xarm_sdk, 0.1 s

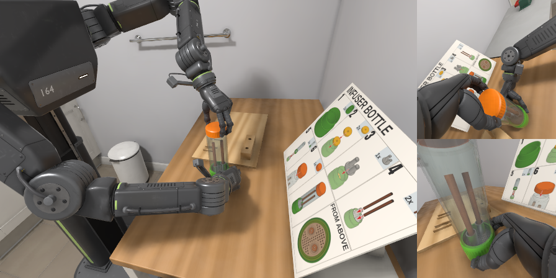R 516 41 17, -47 61 -64, 79 61 0, 56, tips 13 3 104, 20 72 106, 6 71 105, -9 36 47, -19 36 42. L 508 46 189, -2 2 -100, -79 61 2, 51, tips 13 -6 104, 20 -70 105, 5 -70 105, -9 -36 47, -18 -35 43. Base. Camera 621 -419 471, -24 80 -55, 97 23 -8
right.set_servo_cartesian([516.1, 41.3, 17.4, -179.9, -50.1, 127.3])
right.set_gripper_position(590)
right.move_thumb(12.8, 3.4, 104.4)
right.move_index(20.4, 72.4, 105.8)
right.move_middle(6.0, 71.5, 105.5)
right.move_ring(-8.8, 36.3, 46.7)
right.move_little(-18.6, 35.6, 42.5)
left.set_servo_cartesian([508.4, 46.4, 189.3, 178.6, 0.1, -127.4])
left.set_gripper_position(538)
left.move_thumb(12.8, -6.0, 104.4)
left.move_index(20.1, -69.7, 105.2)
left.move_middle(4.6, -69.5, 104.9)
left.move_ring(-8.9, -35.8, 47.0)
left.move_little(-18.4, -35.4, 42.8)
base.move(0.0, 0.0, 0.0)

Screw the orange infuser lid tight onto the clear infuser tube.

right.set_servo_cartesian([516.7, 41.2, 16.5, -179.7, -50.1, 127.1])
right.set_gripper_position(437)
right.move_thumb(14.2, 37.3, 98.5)
right.move_index(18.7, 55.1, 103.5)
right.move_middle(5.0, 56.3, 102.9)
right.move_ring(-9.1, 35.7, 46.5)
right.move_little(-18.2, 35.6, 42.4)
left.set_servo_cartesian([511.4, 46.6, 188.8, 179.8, -0.2, -151.6])
left.set_gripper_position(380)
left.move_thumb(13.8, -40.7, 97.4)
left.move_index(18.1, -49.5, 102.2)
left.move_middle(5.6, -53.3, 101.1)
left.move_ring(-9.0, -35.9, 46.7)
left.move_little(-18.1, -35.4, 42.8)
